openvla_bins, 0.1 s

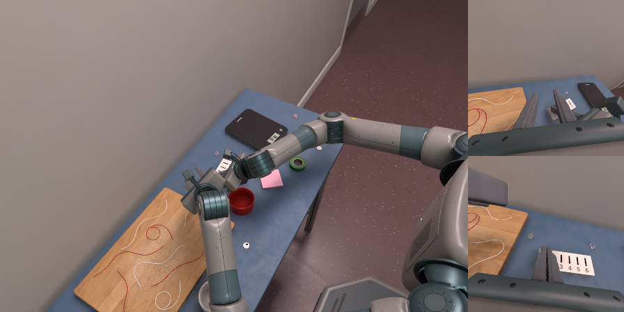R -79 89 1254, -62 25 75, 42 -70 58, 2. L -129 65 1111, -30 -23 93, 68 -73 3, 38. Base. Camera 1049, -2 -65 -76

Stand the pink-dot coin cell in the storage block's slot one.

128 128 128 128 128 128 0 128 128 128 128 128 128 76 128 128 128
